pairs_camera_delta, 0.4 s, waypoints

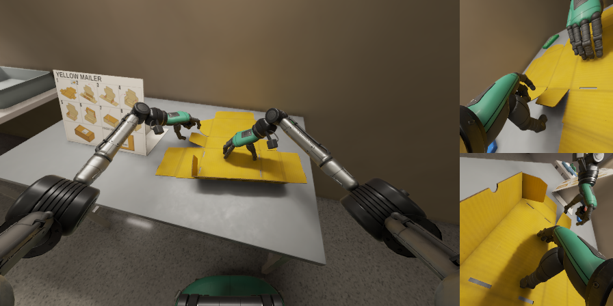R 42 17 637, -3 67 74, -100 -8 3, 96, tips 17 -13 122, 21 108 123, 4 105 125, -13 107 122, -28 104 102. L -173 -91 693, 25 51 82, -77 62 -16, 42, tips 15 -8 118, 15 -86 119, 6 -44 74, -10 -40 66, -21 -39 59. Base. Head 0 38. Camera 1270, 0 -69 -73

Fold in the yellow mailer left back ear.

R: position x=+3 y=+15 z=+11 rotation rx=-1.2 ry=+0.9 rz=-1.0 grip=-8 thumb thumb_x=+1 thumb_y=+6 thumb_z=+1 index index_x=+0 index_y=-1 index_z=+1 middle middle_x=+2 middle_y=-15 middle_z=+3 ring ring_x=+0 ring_y=+0 ring_z=+0 | L: position x=+11 y=+11 z=+16 rotation rx=+0.0 ry=+0.5 rz=-0.2 grip=+1 thumb thumb_x=+0 thumb_y=+0 thumb_z=+0 middle middle_x=+0 middle_y=+0 middle_z=+0 ring ring_x=+0 ring_y=+0 ring_z=+0 little little_x=+0 little_y=+0 little_z=+0 | base forward=+0 left=+0 turn_left=+0.0
